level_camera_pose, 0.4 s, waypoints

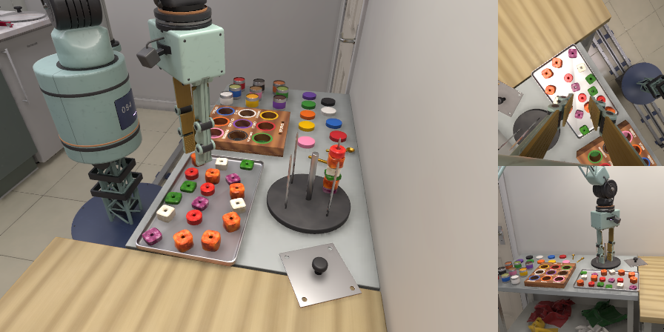R -104 359 556, 0 100 2, -60 -2 80, 42. Camera 1365, 1 59 81, 100 -1 0
R474590389500600502440498580042

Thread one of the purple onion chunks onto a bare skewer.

R474611382500600500414500551042
